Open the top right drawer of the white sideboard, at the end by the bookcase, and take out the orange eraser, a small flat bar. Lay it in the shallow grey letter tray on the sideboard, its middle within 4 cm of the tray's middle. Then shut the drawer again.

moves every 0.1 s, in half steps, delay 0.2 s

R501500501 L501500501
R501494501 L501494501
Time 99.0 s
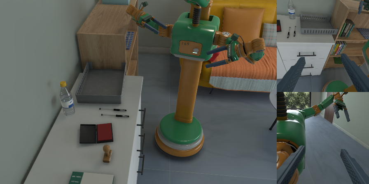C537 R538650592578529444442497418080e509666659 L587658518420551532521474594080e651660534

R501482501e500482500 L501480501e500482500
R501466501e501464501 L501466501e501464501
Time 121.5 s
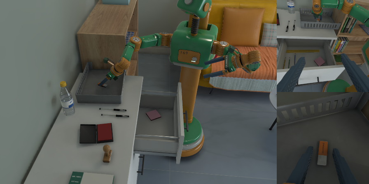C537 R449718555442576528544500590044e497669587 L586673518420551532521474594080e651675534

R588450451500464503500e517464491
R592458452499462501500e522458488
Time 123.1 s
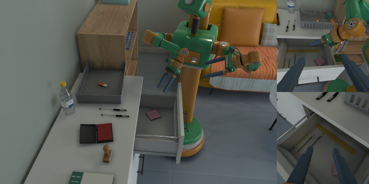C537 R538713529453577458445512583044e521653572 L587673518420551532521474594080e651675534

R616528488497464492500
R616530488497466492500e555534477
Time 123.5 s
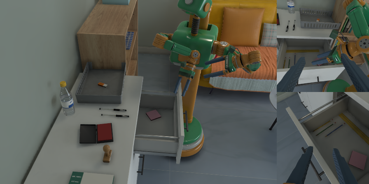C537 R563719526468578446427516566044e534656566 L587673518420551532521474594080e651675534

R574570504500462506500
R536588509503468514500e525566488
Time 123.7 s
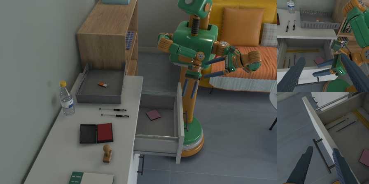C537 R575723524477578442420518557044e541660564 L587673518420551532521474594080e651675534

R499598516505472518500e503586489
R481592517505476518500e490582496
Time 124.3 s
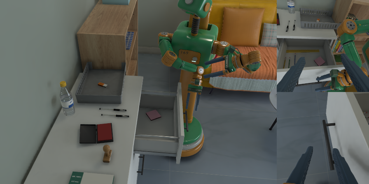C537 R580750527482576438404502529044e546681562 L587673518420551532521474594080e651675534

R417492512500524500500e448490503
R396488517501532501500e442482506
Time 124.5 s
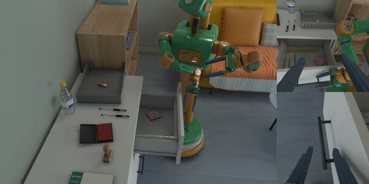C537 R575752528481576438404499529044e542683562 L587672518420551532521474594080e651674534

R390488520500532500500
R389488518499534501500
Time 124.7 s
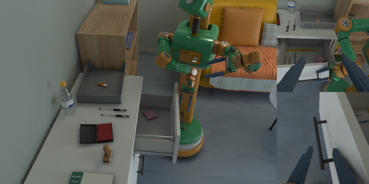C537 R567751529476577440407500537044e536682562 L587673518420551532521473594080e652674535

R390486517500534503500
R393486517500534503500
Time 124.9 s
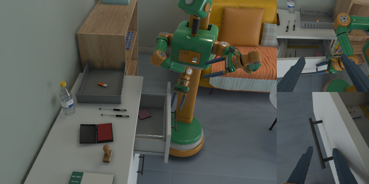C537 R555750531470577443412500547044e528680563 L587673518420551532521474594080e651675534

R393488517500534503500
R408490515501528501500e453480530
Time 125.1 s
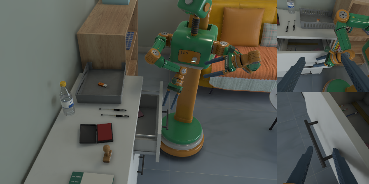C537 R543749532463577448418500558043e521678566 L587673518420551532521474594080e651675534

R424492513499524501500
R435494510499522501500
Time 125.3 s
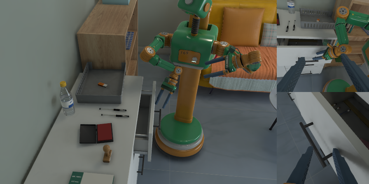C537 R531747534457577453426500568043e514677570 L587673518420551532521474594080e651675534

R438496507500518503500
R446498507500516503500
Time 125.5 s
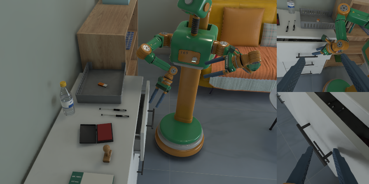C537 R523746535453577457433500574044e509675573 L587673518420551532521474594080e651675534

R458498507499514501500
R476498502
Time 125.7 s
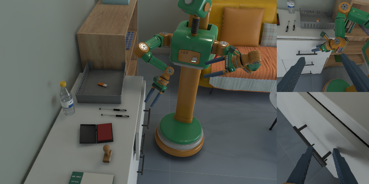C537 R516746536449577461438500579044e506674576 L587673518420551532521474594080e651675534

R493500502500502500500
hold
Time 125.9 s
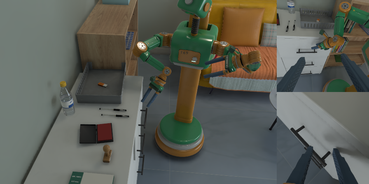C537 R511746537447576463443500582044e504674578 L587673518420551532521474594080e651675534

hold
hold
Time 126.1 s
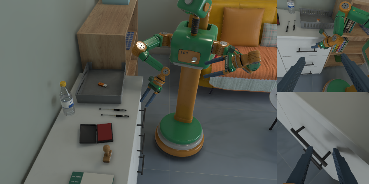C537 R510746537447577464443500582044e503674578 L587673518420551532521474594080e651675534

hold
R520492499
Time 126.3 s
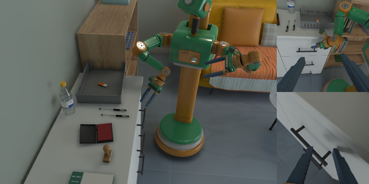C537 R510746537447577464443500582044e503674578 L587673518420551532521474594080e651675534

R541484498
R559478496e542490465
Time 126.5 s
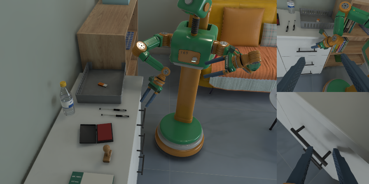C537 R511746536447577464443500582044e504674578 L587673518420551532521474594080e651675534

R569476494
R558480494
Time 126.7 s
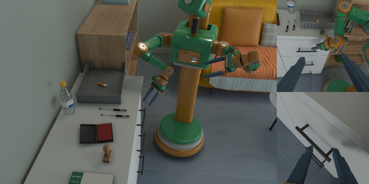C537 R516744536447577464443499582044e506674576 L587673518420551532521474594080e651675534

R540488499
R518494501
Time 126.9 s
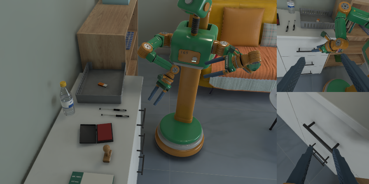C537 R524741535446576464443499582044e512672571 L587673518420551532521474594080e652674535

R504498501
hold
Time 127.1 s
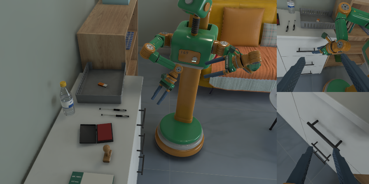C537 R528740535446576464443499582044e515672569 L587673518420551532521474594080e652674535

hold
hold
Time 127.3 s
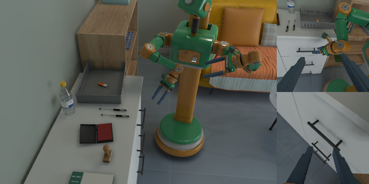C537 R528740535447577464443499582044e516672569 L587673518420551532521474594080e652674535

hold
hold
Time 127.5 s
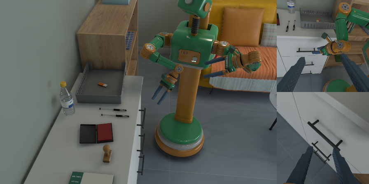C537 R528740535447577464443499582044e516672569 L587673518420551532521474594080e652674535

hold
hold
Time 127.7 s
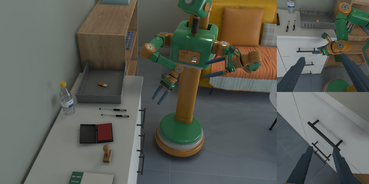C537 R528740535447577464443499582044e516672569 L587673518420551532521474594080e652674535

hold
hold
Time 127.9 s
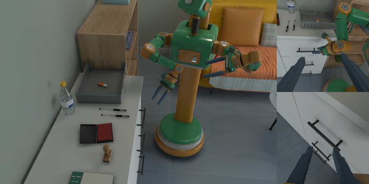C537 R528740535447577464443499582044e516672569 L587673518420551532521474594080e652674535

done
